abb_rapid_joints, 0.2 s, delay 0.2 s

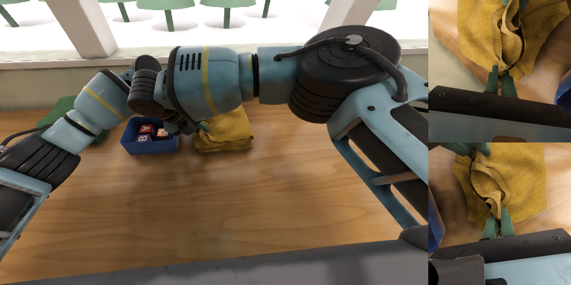R joints 136 -6 -107 75 84 -103 72, 551 -3 83, 29 -50 -82, 3 -85 53, 7. L joints 106 17 -60 67 90 -73 -134, 659 10 82, 11 -65 -76, -3 76 -65, 8. Torso joints 318. Base. Head -5 50. Camera 218 -7 414, 64 -6 -77, -9 -100 0
T_ROB_R: MoveAbsJ [135.9,-6.5,-106.6,75.3,84.2,-103.0,71.5], vmax, fine, tool0;
T_ROB_R: g_MoveTo 7.3;
T_ROB_L: MoveAbsJ [106.0,17.1,-60.0,67.0,89.6,-72.6,-134.1], vmax, fine, tool0;
T_ROB_L: g_MoveTo 7.8;
Set_torso [318.3];
Set_base [0.0,0.0,0.0];
Set_head [-5.1,50.1];

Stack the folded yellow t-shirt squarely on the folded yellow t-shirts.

T_ROB_R: MoveAbsJ [135.3,-7.1,-107.2,75.0,84.1,-102.4,72.1], vmax, fine, tool0;
T_ROB_R: g_MoveTo 4.3;
T_ROB_L: MoveAbsJ [105.6,17.4,-60.4,67.3,89.0,-72.6,-134.1], vmax, fine, tool0;
T_ROB_L: g_MoveTo 8.0;
Set_base [0.0,-0.1,0.0];
